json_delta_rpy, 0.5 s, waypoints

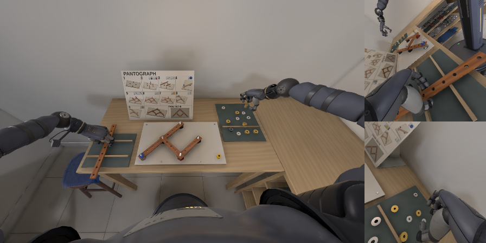R 557 -445 141, 0 0 -100, 97 25 0, 26, tips 16 18 107, 16 75 107, 6 44 74, -10 40 66, -21 39 59. L 494 361 31, 0 0 -100, 14 99 0, 31, tips 15 -24 124, 23 -69 125, 6 -70 125, -10 -40 66, -21 -39 59. Base. Head -9 53. Camera 124 -11 642, 60 -9 -80, -15 -99 0

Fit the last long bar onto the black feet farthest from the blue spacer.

{"right": {"position": {"x": -0.1, "y": 0.0, "z": -0.1}, "rotation": {"roll": -0.2, "pitch": -0.2, "yaw": -0.3}, "thumb": {"thumb_x": -0.1, "thumb_y": -0.2, "thumb_z": 0.1}, "index": {"index_x": -0.5, "index_y": 0.0, "index_z": -0.1}, "middle": {"middle_x": 0.0, "middle_y": -0.4, "middle_z": -0.3}, "ring": {"ring_x": -0.1, "ring_y": 0.0, "ring_z": 0.2}, "little": {"little_x": -0.5, "little_y": 0.2, "little_z": -0.4}}, "left": {"position": {"x": -0.2, "y": -0.1, "z": -0.3}, "rotation": {"roll": 0.3, "pitch": -0.1, "yaw": 0.6}, "grip": 0.23, "thumb": {"thumb_x": 0.1, "thumb_y": -3.4, "thumb_z": 0.0}, "index": {"index_x": 1.0, "index_y": 5.0, "index_z": 0.0}, "middle": {"middle_x": 0.0, "middle_y": 5.5, "middle_z": 0.0}, "ring": {"ring_x": 0.0, "ring_y": 0.1, "ring_z": 0.0}, "little": {"little_x": 0.6, "little_y": -0.2, "little_z": -0.3}}, "head": {"pan": 0.4, "tilt": 0.0}}
